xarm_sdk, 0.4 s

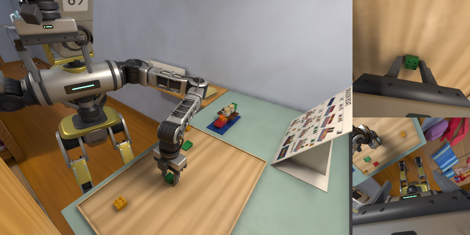R 271 -44 409, 0 0 -100, 0 -100 0, 110. L 446 165 27, 0 0 -100, 95 30 0, 46. Base. Camera 793 -50 563, -69 47 -56, 56 83 1
right.set_servo_cartesian([270.7, -44.5, 408.9, -180.0, 0.0, 0.0])
right.set_gripper_position(850)
left.set_servo_cartesian([445.6, 165.2, 27.4, 179.9, -0.1, 107.3])
left.set_gripper_position(359)
base.move(0.0, 0.0, 0.0)

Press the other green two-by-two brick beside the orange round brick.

right.set_servo_cartesian([271.0, -44.5, 408.7, -180.0, 0.0, 0.0])
left.set_servo_cartesian([446.2, 165.1, 26.2, 179.9, -0.1, 107.3])
left.set_gripper_position(0)
base.move(-0.2, -0.1, 0.0)
